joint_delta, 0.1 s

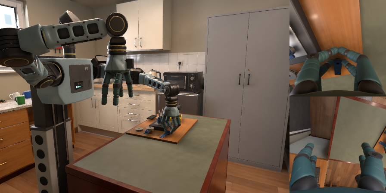R joints 128 59 -113 90 -71 101 119, 481 -339 1144, 0 0 -100, 0 100 0, 112, tips 19 -66 131, 19 66 131, -19 66 131, -19 -66 131. L joints 83 7 -98 46 -89 79 10, 597 78 892, 0 0 -100, 88 -48 0, 0, tips 19 8 128, 19 -6 127, -19 -16 131, -19 17 131. Torso joints 719. Base. Camera 730 -905 1253, -27 95 -18, 96 27 -1

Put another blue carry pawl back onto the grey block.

L510506503512503510504500t500499499i500501499m500514494r500486495 B500500500
